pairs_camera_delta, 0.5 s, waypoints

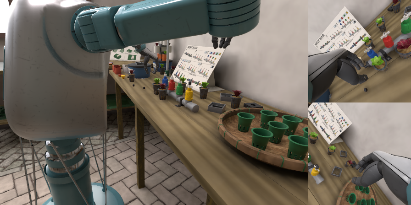R 238 -212 662, -1 94 34, 81 -20 55, 26, tips 15 26 125, 23 67 125, 7 67 125. L -19 -182 1070, -4 94 33, -91 11 -40, 26, tips 16 -26 124, 24 -67 126, 7 -67 126. Base. Camera 1078, 1 -94 -34

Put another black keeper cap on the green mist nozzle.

R: position x=+0 y=+0 z=+0 rotation rx=+0.0 ry=+0.0 rz=+0.0 grip=+1 thumb thumb_x=+0 thumb_y=+0 thumb_z=+0 index index_x=+0 index_y=+0 index_z=+0 middle middle_x=+0 middle_y=+0 middle_z=+0 | L: position x=-45 y=+29 z=+75 rotation rx=+0.5 ry=-6.3 rz=-4.2 grip=+1 thumb thumb_x=+0 thumb_y=+1 thumb_z=+0 index index_x=+0 index_y=+0 index_z=+0 middle middle_x=+0 middle_y=+0 middle_z=+0 | base forward=+0 left=+0 turn_left=+0.0
